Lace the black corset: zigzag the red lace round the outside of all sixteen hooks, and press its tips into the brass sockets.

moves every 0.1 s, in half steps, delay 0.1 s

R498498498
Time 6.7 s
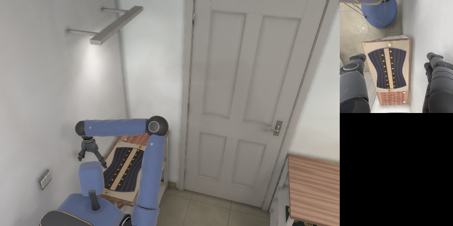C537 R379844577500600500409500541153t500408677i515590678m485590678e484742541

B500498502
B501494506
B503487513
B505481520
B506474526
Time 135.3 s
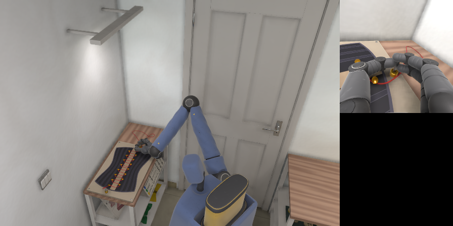C537 R439908692440527575574483565000t500488659i515500658m485513662e539795671

Rt500512492m500486493
Rt500513491i500494496m500485492
R501502496
R501504496498500498500
R501504494490498487500e550500521
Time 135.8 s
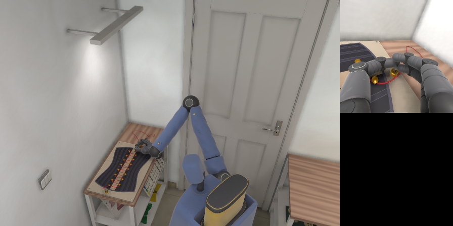C537 R440908692440528575574483565000t500489659i515499658m485513662e538795671

R503502493482496474500
R503498490477494469500e601526558
R503498490478494471500e591554572
R503504492485496480500e557556558
R503510490e522544537
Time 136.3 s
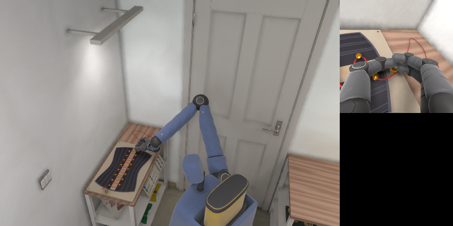C537 R440909692447551568568478570000t500489659i515499658m485513662e556798681

R501514490
R501516492
R503516492
hold
hold
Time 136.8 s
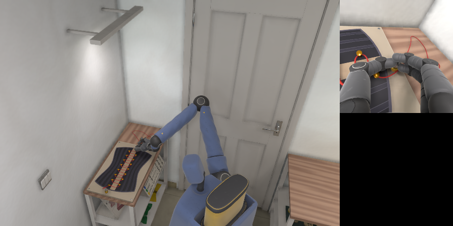C537 R440910691447552567567477571000t500490659i515500657m485514663e558803685

R503500493
R503492493
hold
hold
R501494496t500513491m500483490
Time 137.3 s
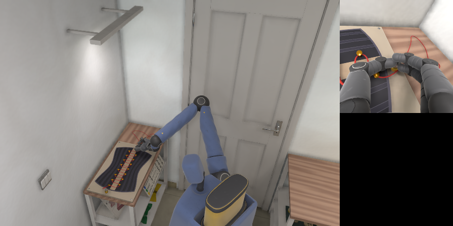C537 R440910691447553567567478571000t500490659i515500657m485514663e559803685

R499496496t500506494i500501499m500490493
Rt500493500i500515502m500502496
Rt500484501i500523503m500511497
R501494496t500483502i500525504m500512497
R502494498t500489501i500524504m500510499
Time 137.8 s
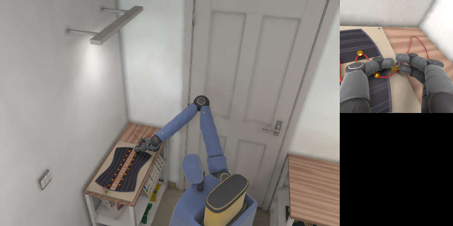C537 R440910690447553566567478571014t500480659i515511657m485520660e559803685

R505492495t500496499i500519502m500504500
R510488486i500506500
R518482473i500497500m500499500
R523476466
R524470468i500496500e514474484
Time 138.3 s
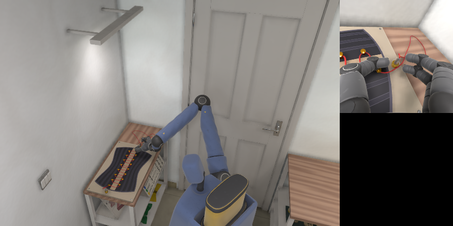C537 R443907687447553566567478571032t500473659i515529660m485526660e560801684

R520470471i500498500e514472484
R514480482
hold
R500498498
hold
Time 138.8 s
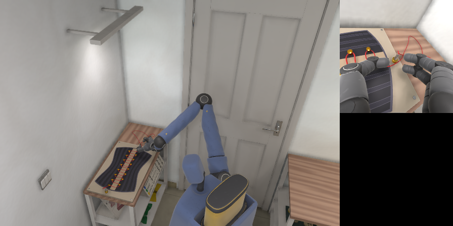C537 R447902683447553566567478571031t500473659i515526660m485526660e562795680

hold
hold
R521476505495502505500
R544456512491504507500
R563440519487506510500
R568436520485508510500e636510515
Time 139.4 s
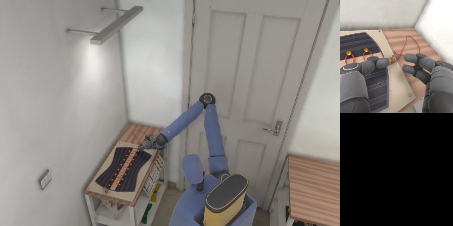C537 R451898684447554566569482570031t500473659i515526660m485526660e571795681

R566436521485508510500e633512509
R561440515487506508500
R550448513489506508500
R540460510491506505500
R521478505
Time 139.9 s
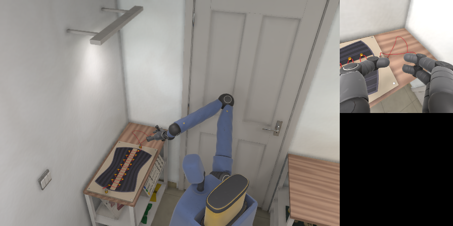C537 R468883689445557562574498567031t500473659i515526660m485526660e604798683

R506490501
hold
hold
hold
hold
R499498496
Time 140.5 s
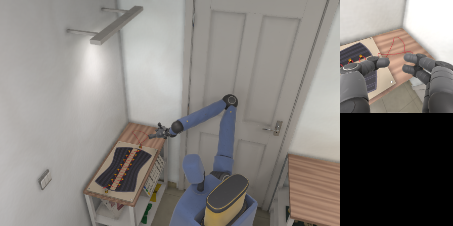C537 R471880690446558561575500566031t500473659i515526660m485526660e609799683

hold
hold
hold
hold
hold
hold
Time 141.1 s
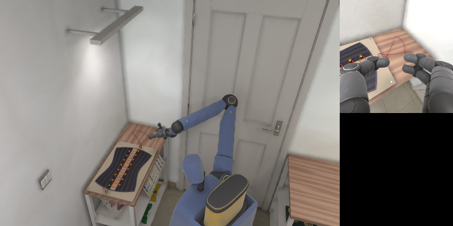C537 R471880690446558561575500566031t500473659i515526660m485526660e608799683

hold
hold
hold
hold
hold
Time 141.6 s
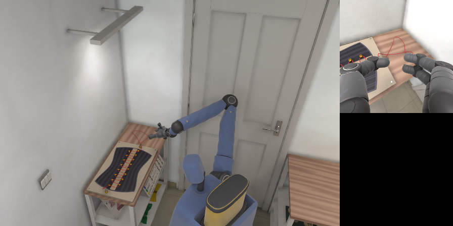C537 R471880690446558561575500566031t500473659i515526660m485526660e608799683

done
